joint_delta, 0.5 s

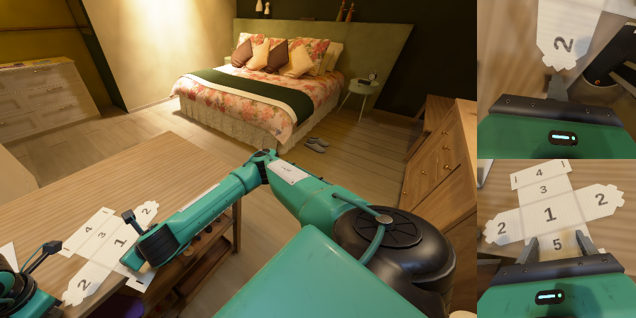R joints 65 26 -93 122 -160 77 76, 513 26 17, 63 30 -71, 43 -90 0, 78. L joints 82 52 -98 120 -101 81 12, 470 223 16, -2 2 -100, -85 -53 1, 0. Torso joints 574. Base. Camera 119 -53 575, 59 -49 -64, -64 -77 0

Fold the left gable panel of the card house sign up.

R497501498495509492496500 L512492517501514508506501 B500500500
